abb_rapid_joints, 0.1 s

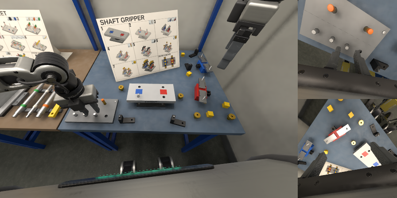R joints 122 62 -98 112 111 -103 1, 375 -270 261, 0 0 -100, -77 64 0, 110. L joints 90 58 -101 128 -97 81 -102, 338 206 63, 0 0 -100, 14 -99 0, 34. Torso joints 386. Base. Head -6 54. Camera 112 -7 429, 58 -6 -81, -10 -100 0
T_ROB_R: MoveAbsJ [121.5,62.1,-98.4,112.1,111.1,-102.6,0.8], vmax, fine, tool0;
T_ROB_R: g_MoveTo 110.0;
T_ROB_L: MoveAbsJ [90.4,58.5,-101.3,127.9,-96.5,81.4,-102.2], vmax, fine, tool0;
T_ROB_L: g_MoveTo 33.6;
Set_torso [386.4];
Set_base [0.0,0.0,0.0];
Set_head [-5.7,54.4];

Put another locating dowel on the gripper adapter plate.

T_ROB_L: MoveAbsJ [89.9,58.9,-101.6,128.0,-97.3,80.9,-102.1], vmax, fine, tool0;
Set_base [0.2,-0.1,0.0];
Set_head [-5.7,54.2];
